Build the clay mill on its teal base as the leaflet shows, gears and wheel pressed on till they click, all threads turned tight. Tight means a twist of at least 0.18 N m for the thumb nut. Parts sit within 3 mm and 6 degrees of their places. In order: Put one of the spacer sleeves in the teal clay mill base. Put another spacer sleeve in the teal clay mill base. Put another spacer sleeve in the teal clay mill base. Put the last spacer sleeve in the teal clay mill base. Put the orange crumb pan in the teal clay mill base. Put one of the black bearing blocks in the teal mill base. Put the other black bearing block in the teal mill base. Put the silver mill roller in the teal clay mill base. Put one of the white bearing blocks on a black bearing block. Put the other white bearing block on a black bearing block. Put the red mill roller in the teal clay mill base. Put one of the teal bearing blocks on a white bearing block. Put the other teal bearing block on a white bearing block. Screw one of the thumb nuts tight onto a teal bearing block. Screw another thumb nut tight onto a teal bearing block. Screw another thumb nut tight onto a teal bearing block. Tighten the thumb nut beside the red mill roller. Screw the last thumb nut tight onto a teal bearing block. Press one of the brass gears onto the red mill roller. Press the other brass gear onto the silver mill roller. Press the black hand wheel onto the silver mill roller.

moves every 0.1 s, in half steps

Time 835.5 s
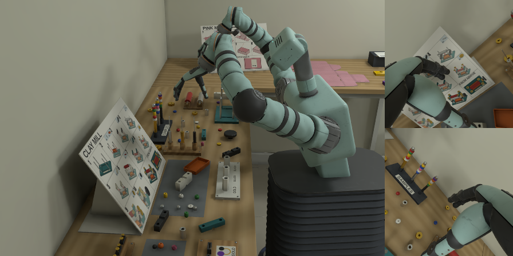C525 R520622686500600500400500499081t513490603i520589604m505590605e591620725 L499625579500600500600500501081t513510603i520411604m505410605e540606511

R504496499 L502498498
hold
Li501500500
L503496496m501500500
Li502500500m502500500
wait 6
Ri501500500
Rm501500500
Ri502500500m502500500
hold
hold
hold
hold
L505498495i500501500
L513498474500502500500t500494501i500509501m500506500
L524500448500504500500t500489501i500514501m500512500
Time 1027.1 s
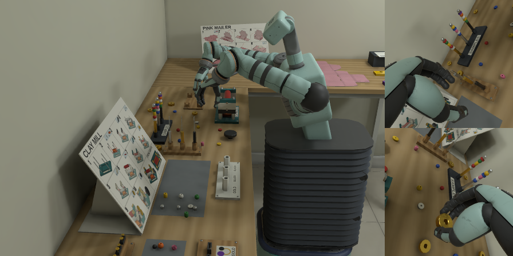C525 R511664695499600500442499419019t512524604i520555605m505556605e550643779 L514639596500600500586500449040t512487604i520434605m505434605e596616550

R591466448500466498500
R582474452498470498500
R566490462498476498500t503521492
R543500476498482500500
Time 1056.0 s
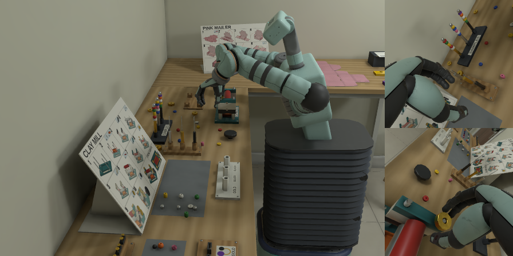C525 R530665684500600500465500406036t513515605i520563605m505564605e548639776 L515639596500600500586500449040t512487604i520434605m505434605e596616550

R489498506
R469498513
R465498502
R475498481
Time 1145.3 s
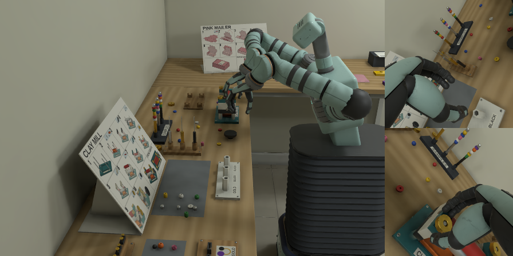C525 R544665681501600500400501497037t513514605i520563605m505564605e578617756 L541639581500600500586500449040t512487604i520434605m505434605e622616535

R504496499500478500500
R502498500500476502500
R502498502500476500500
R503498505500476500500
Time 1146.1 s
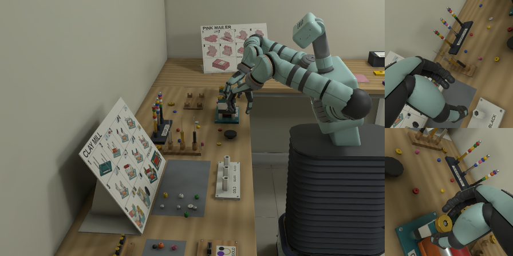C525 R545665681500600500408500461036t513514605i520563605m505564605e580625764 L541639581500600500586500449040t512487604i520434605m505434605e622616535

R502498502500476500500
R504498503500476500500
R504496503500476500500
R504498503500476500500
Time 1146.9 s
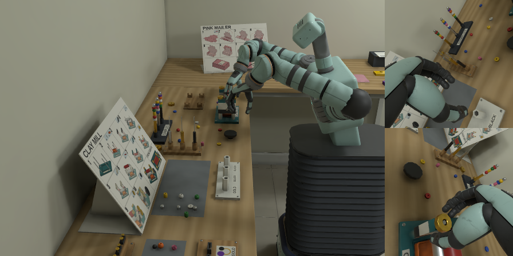C525 R545665682501600500424500435036t513514605i520563605m505564605e581632768 L541639581500600500586500449040t512487604i520434605m505434605e622616535

hold
R504498501
hold
hold
R504498501500500502500
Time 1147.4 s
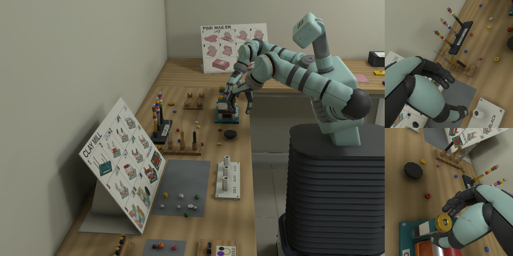C525 R545665682500600500424500435036t513514605i520563605m505564605e581632768 L541639581500600500586500449040t512487604i520434605m505434605e622616535

R504496501500494502500
R502496502500488500500
R502498502500498500500
R502498502500510500500
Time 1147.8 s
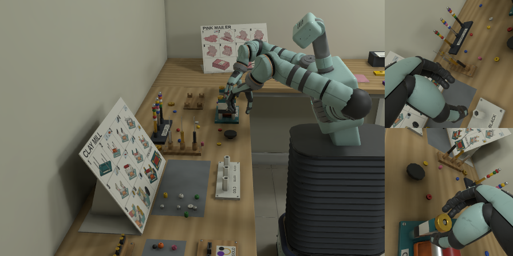C525 R545665682500600500427500432036t513514605i520563605m505564605e582633769 L541639581500600500586500449040t512487604i520434605m505434605e622616535

hold
hold
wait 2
Rt500504500i500498500m500497500
Rt500509500i500492500m500492500
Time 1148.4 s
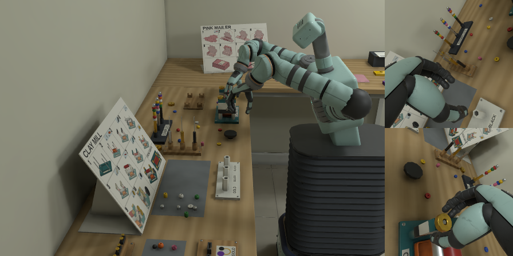C525 R545665682500600500424500435033t513516605i520562605m505562605e582632768 L541639581500600500586500449040t512487604i520434605m505434605e622616535

Rt500505500i500495500m500496500
Rt501508498i500496499m500497499
Rt500502500i500498500m500498500
Rt500499500i500496500m500496500
Ri500501500
Rt500507498i500498499m500498499
Rt501518495i499493498m500494497
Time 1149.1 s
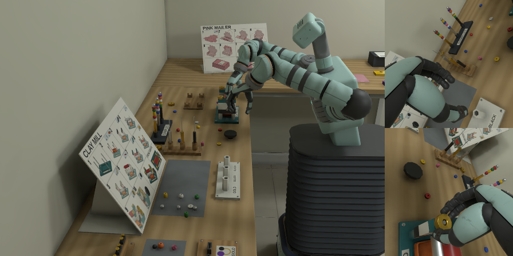C525 R545665682500600500424500435022t513522604i520556605m505556605e581632768 L541639581500600500586500449040t512487604i520434605m505434605e622616535

Rt502520494i499492498m500492497
Rt502518495
Ri499491498m499491497
Rt501518494
Rt501519494
Ri498491497m500491496
R502498500500506502500t502520493
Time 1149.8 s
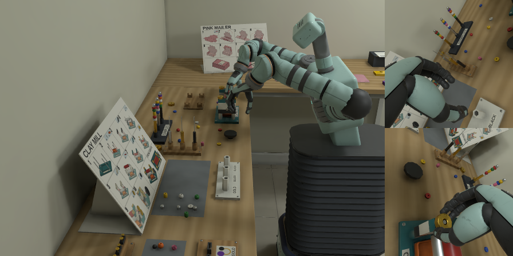C525 R545665682500600500424500435020t513523604i520555605m505555605e582632768 L541639581500600500586500449040t512487604i520434605m505434605e622616535

R502498500500528500500t502521493i498490497m500490496
R502496500500552500500
R502496500500564500500t503522492
R502498502500568500500t506524491i498489497m499488495
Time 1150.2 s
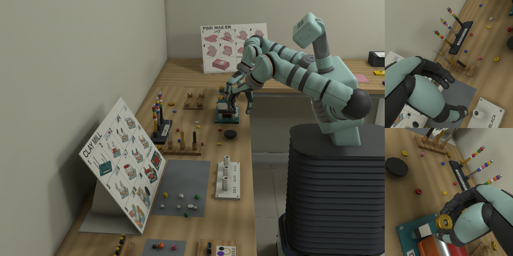C525 R545665681500600500407500462019t508524604i520554605m505556605e580625764 L541639581500600500586500449040t512487604i520434605m505434605e622616535

R501498504500568500500t509525491m499487495
R501496504500562502500t511524491
R502496502500540502500t512524491i498488496
hold
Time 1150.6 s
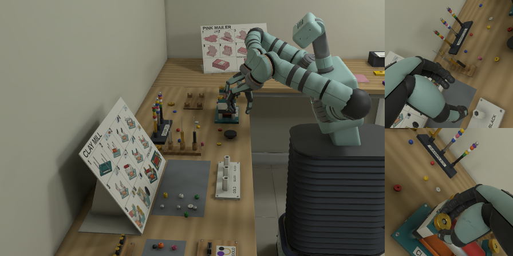C525 R545665682499600500400499503017t506525603i520555605m505553604e578615756 L541639581500600500586500449040t512487604i520434605m505434605e622617535

hold
Rt513524491m500491496
R505496497498504500500t514526490i497486495
R503496494498516500500t514527488i497485494m500490495
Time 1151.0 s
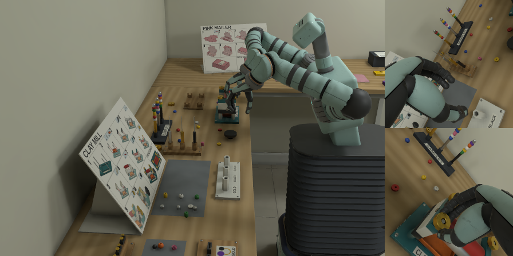C525 R545665682499600500400499506016t507525603i520555605m505553604e578615755 L541639581500600500586500449040t512487604i520434605m505434605e622616535

R503496493500528498500
R502496490500536500500t515528488
R502496490498536500500
R502496490498534500500t518527487
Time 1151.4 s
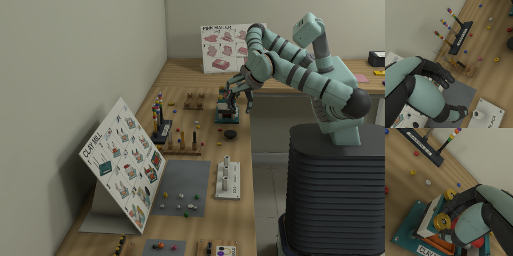C525 R545666682499600500404499529016t505525603i520555605m505553604e578608748 L541639582500600499586500449040t512487604i520434605m505434605e622616535

R500496490500532500500e495482462
R500496492500530500500
R499496494498528500500t519528487m499488495
R499496494498518500500
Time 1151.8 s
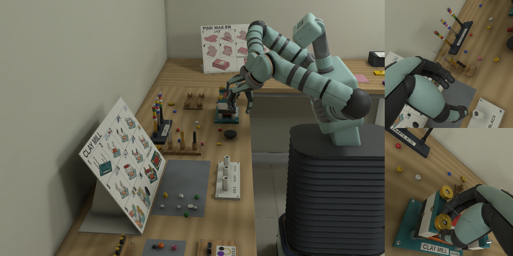C525 R545666682499600500413499549017t505525603i520554605m505554604e578604741 L541639581500600499586500449040t512487604i520434605m505434605e622617535

Rt521529487i497485494
hold
R500496492500502498500
hold
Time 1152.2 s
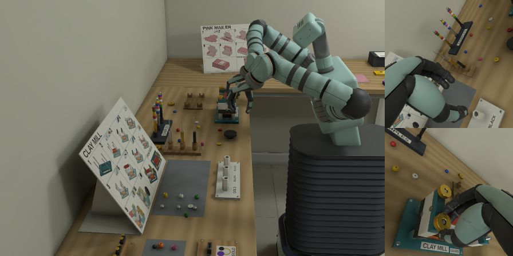C525 R545665682499600500414499552016t505525603i519555605m504553604e578603740 L541639582500600499586500449040t512487604i520434605m505434605e622617535

hold
Rt516523492i499488496m500493497
Rt506508499i499496499m500498499
R500494490t500499500i500501500m500501500
R500492492t501499500m500501500
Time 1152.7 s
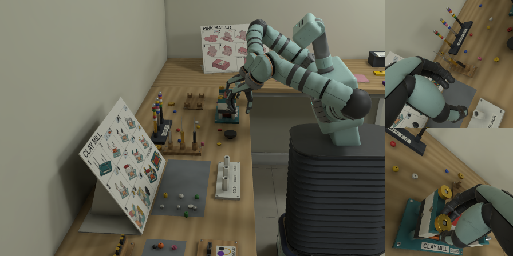C525 R544665682500600501415499552020t503523603i519556605m504555605e578603740 L541639581500600500586500449040t512487604i520434605m505434605e622617535

Rt502498500i500502500m500501500
R503492496498500500500t502499500i500503500m500501500
R504484499t503494500i500506500m500504499
R501472504t506488500i500512500m501511499
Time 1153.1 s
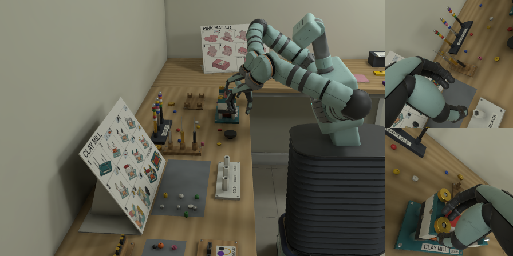C525 R544663681500600500415500552029t506518603i519560605m503559604e579602740 L541639581500600500586500449040t512487604i520434605m505434605e622617535

R489454528500504500500t506489501m502514500
R476442554500508500500t505493501m502508501
R464444575500508500500t503498501i501502501
R457452588500508500500
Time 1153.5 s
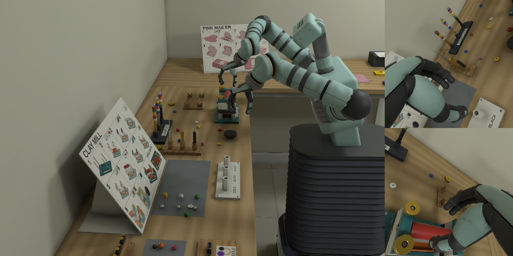C525 R537652693500600500418500557047t512509604i520569605m506569605e584600748 L541639581500600500586500449040t512487604i520434605m505434605e622617535

R454462591500510500500m500499500e516522558
R452466591500510500500
R452474595502510500500
R454482593502510502500
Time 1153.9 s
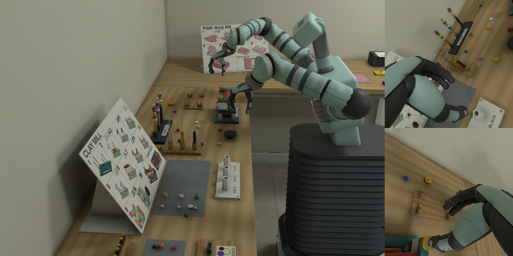C525 R527646714500600500422500563046t512510605i520569606m506569605e588604760 L541639581500600500586500449040t512487604i520434605m505434605e622616535

R461488578500508502500
R471494558500506500500
R486496532
hold
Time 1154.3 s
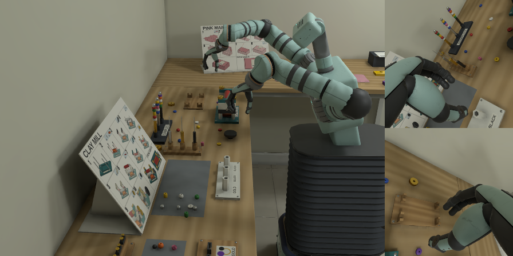C525 R521645724501600500424501565046t512510605i520569606m505569605e590607765 L541639581500600500586500449040t512487604i520434605m505434605e622616535

hold
hold
hold
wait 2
R502498498
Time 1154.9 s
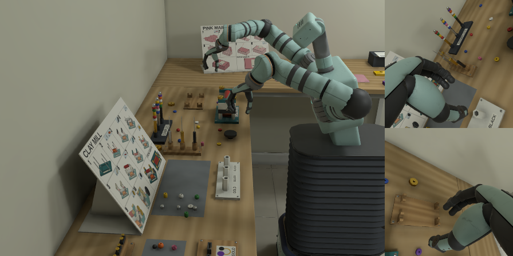C525 R521645724500600500424500565046t512510605i520569606m505569605e590607765 L541639581500600500586500449040t512487604i520434605m505434605e622616535

hold
hold
hold
B501502500
B503506500
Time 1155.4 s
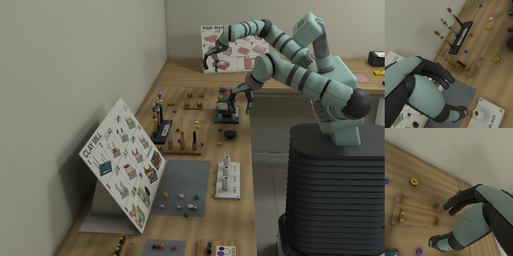C525 R521645723500600500424500565046t512510605i520569606m505569605e589607764 L541639581500600500586500449040t512487604i520434605m505434605e622616535

B506513500
B509521500
B512528500
B514534500
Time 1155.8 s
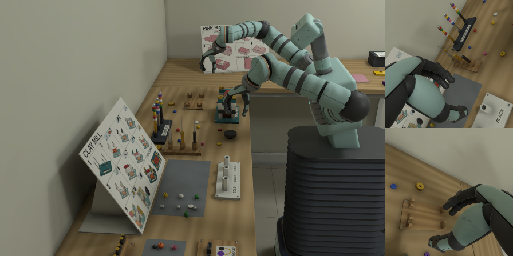C525 R517645716500600500424500565046t512510605i520569606m505569605e585607756 L537639574500600499586500449040t512487604i520434605m505434605e617616527

B517540501
B519546501
R502496498 B522550500
B524554500
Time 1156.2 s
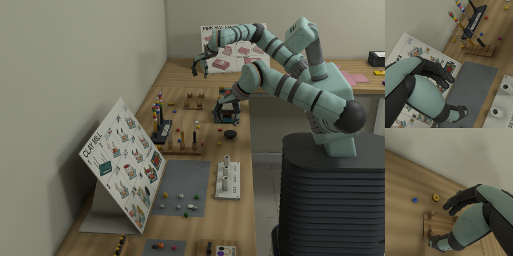C525 R506645697500600500424500565046t512510605i520569606m505569605e574607737 L527639554500600499586500449040t512487604i520434605m505434605e607616508

B525558501
B526561501
B527563501
B527565501
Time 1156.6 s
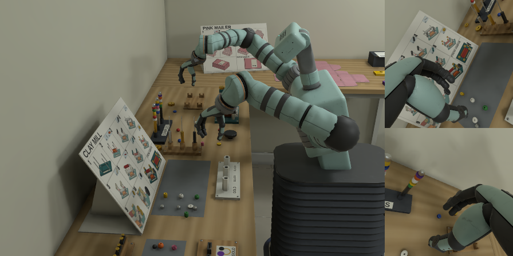C525 R492645671500600500424500565046t512510605i520569606m505569605e560607712 L512639529500600500586500449040t512487604i520434605m505434605e594616483

B527565500
B528564500
B528564501
B526562501
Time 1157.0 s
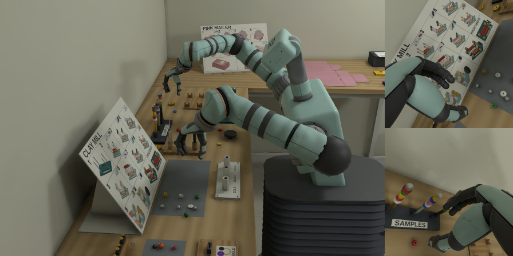C525 R477645643500600500424500565046t512510605i520569606m505569605e545607684 L498639501500600500586500449040t512487604i520434605m505434605e579616455

B525559501
B524555501
B522551500
B520546500
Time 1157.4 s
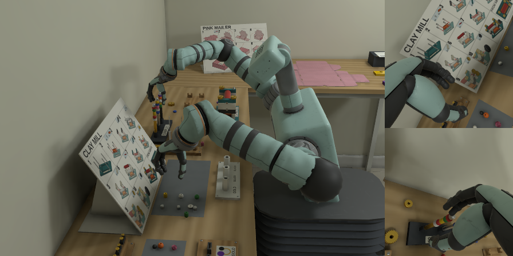C525 R464645619500600500424500565046t512510605i520569606m505569605e532607661 L485639477500600500586500449040t512487604i520434605m505434605e567616432

B518541500
B515535500
B512529501
B509522501
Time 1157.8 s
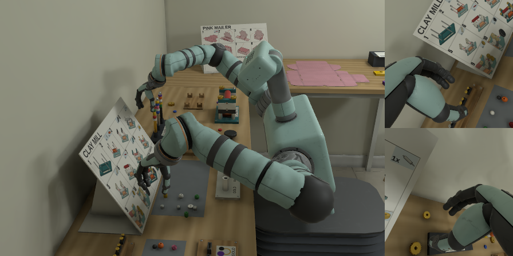C525 R456645604500600500424500565046t512510605i520569606m505569605e524607646 L477639461500600500586500449040t512487604i520434605m505434605e559616416

B506515500
B503508500
hold
hold
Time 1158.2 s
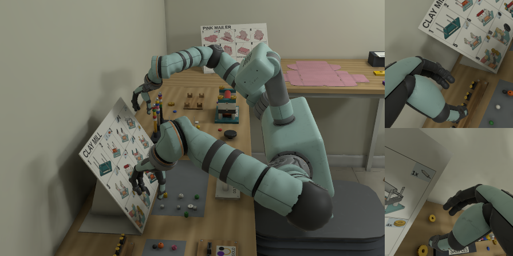C525 R454645600500600500424500565046t512510605i520569606m505569605e522607642 L475639457500600500586500449040t512487604i520434605m505434605e556616412

hold
hold
hold
R494500533500504500500
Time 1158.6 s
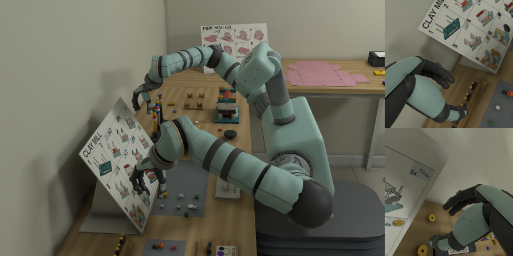C525 R454645600500600500424500565046t512510605i520569606m505569605e522607641 L475639458500600500586500450040t512487604i520434605m505434605e557616412

R485506568500506500500
R474520583500508500500
R464532581500508502500
R464550573502510502500
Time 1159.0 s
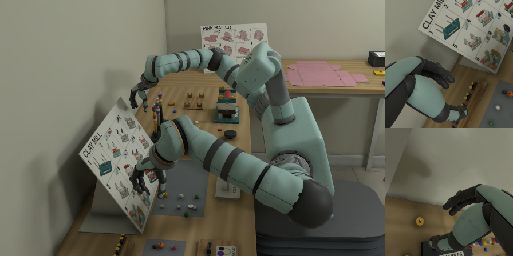C525 R448649616500600499427501569046t512510605i520569606m505569605e523613647 L475639458500600500586500449040t512487604i520434605m505434605e557616412

R468564561502510500500
R477576547500508500500
R485586536500508502500
R491592527500510502500
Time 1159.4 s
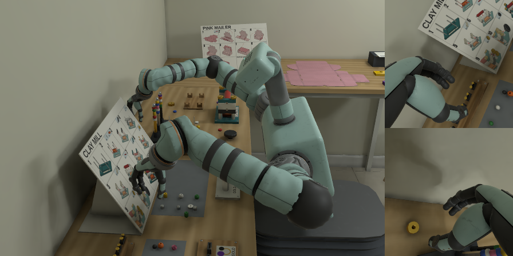C525 R442666627500600500432500574046t512510605i520569606m505569605e522622650 L475639458500600500586500449040t512487604i520434605m505434605e557616412

R495590515500508500500
R497576507502506500500
R500556502500506502500
R502528500
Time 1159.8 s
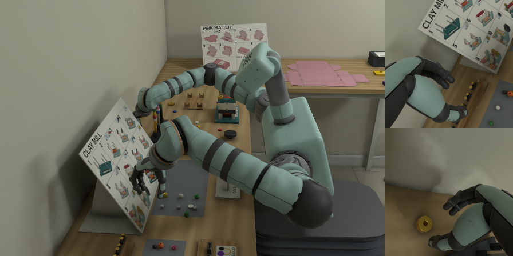C525 R440684629500600500437500577046t512510605i520569606m505569605e519629651 L475639458500600500586500449040t512487604i520434605m505434605e557616412

hold
R504496501
hold
R500500498t500503500i500497500m500497500
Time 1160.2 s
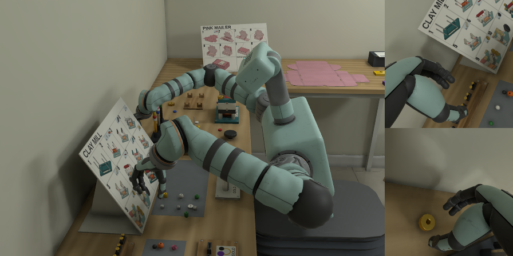C525 R441685629500600500437500578046t512510605i520569606m505569605e519629651 L475639458500600500586500449040t512487604i520434605m505434605e557616412

R493516493t500505500i500495500m500495500
R486532489502500500500m500495500
R489534492m500498500
R498524498500500500500t501513498i499493499m500494499
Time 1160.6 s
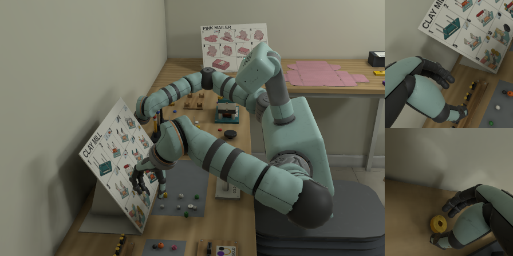C525 R438691627500600501437500578037t512514605i520564606m505564605e516633649 L475639458500600500586500449040t512487604i520434605m505434605e557616412

R502510500t501504499i500497499m500498499
Rt500499500i500501500m500501500
R504498501m500502501
Ri500502500
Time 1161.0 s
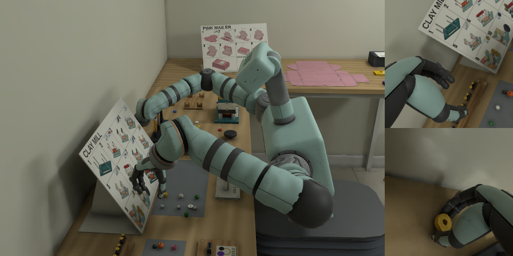C525 R438693627500600500437500578033t513517604i520563605m505563605e516633649 L475639458500600500586500449040t512487604i520434605m505434605e557616412

Rt500502500i500497500m500498500
R502496502t500508500i500491500m500492500
Rt500504500i500496500m500496500
Rt500507499i500497499m500496499
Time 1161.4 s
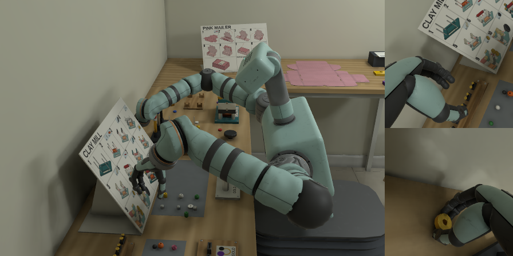C525 R438693627500600500437500578024t513521604i520557606m505558605e516633649 L475639458500600500586500449040t512487604i520434605m505434605e557616412

Rt501515496i499494498m500493498
Rt502523492i498489497m499489496
Rt502522492
Ri499488497m499489496
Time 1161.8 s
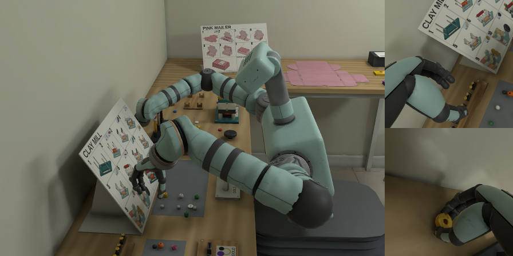C525 R438693627500600500437500578019t513525604i519557605m505557605e516633649 L475639458500600500586500449040t512487604i520434605m505434605e557616412

hold
hold
hold
R502484500
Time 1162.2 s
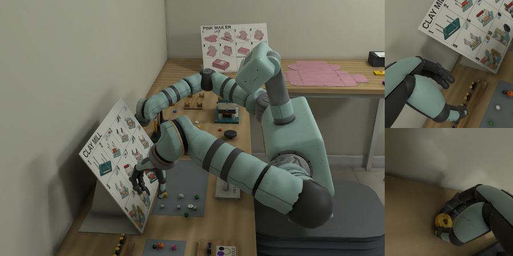C525 R438693627500600500437500578019t513525604i521556605m504556605e516633649 L475639458500600500586500449040t512487604i520434605m505434605e557616412

R502466500
R504436501500502500500
R504410501500504500500
R506396503500504500500
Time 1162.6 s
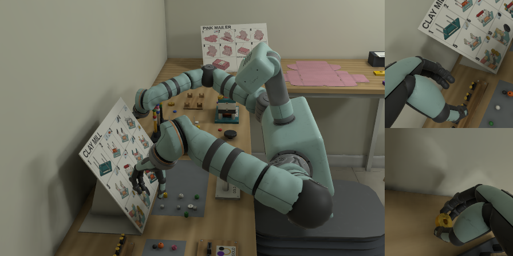C525 R438680628500600500438500578019t513525604i521556605m504556605e518628649 L475639458500600500586500449040t512487604i520434605m505434605e557616412

R509392508500504500500
R517392515500506500500
R526398525500506500500e520454500
R539410540500504500500
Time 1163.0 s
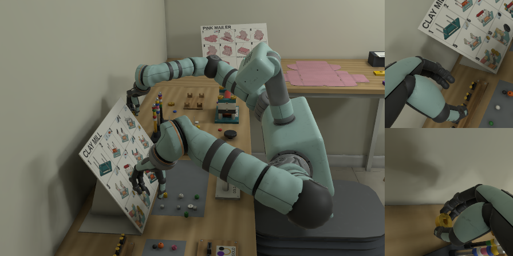C525 R442657631500600500441500581019t513525604i521556605m504557605e522618649 L475639458500600500586500449040t512487604i520434605m505434605e557616412

R553424555500504500500
R565446567500506498500
R571464574500506498500
R575478579500506500500
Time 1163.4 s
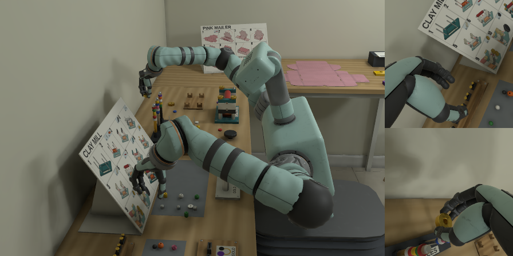C525 R455645644500600500444500583019t513525604i521556605m504556605e535614657 L475639458500600500586500449040t512487604i520434605m505434605e557616412

R575486579502506500500
R577494579500506498500
R573500577500504498500
R561502564500504498500
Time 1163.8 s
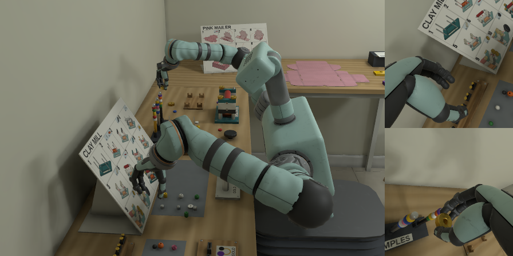C525 R471644661500600500447500585019t513525604i521556605m504556605e553617666 L475639458500600500586500449040t512487604i520434605m505434605e557616412

R546500547
R526500525500502500500
hold
hold
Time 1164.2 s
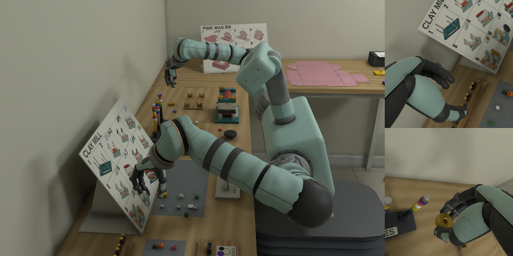C525 R477645668500600500448500586019t513525604i521556605m504556605e560619668 L475639458500600500586500449040t512487604i520434605m505434605e556616412

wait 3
R502496498
hold
R502496498
hold
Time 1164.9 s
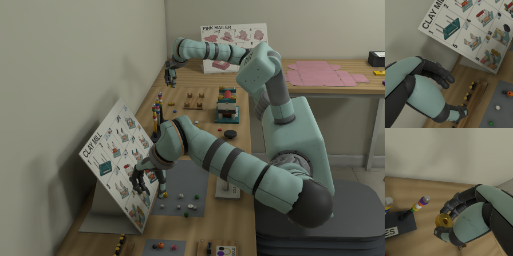C525 R477645668500600500449500586019t513525604i521556605m504556605e559619668 L475639458500600500586500449040t512487604i520434605m505434605e556616412

Rt501521493i497488496m501489496
hold
B496500500
B484499500
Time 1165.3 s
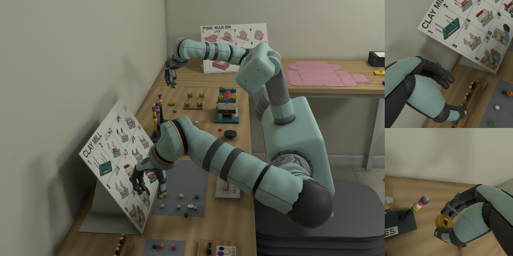C525 R477645668500600500449500586020t511524604i519556605m506557605e560619668 L475639458500600500586500449040t512487604i520434605m505434605e557616412

B468497500
B456496500
B451496501
B454497501
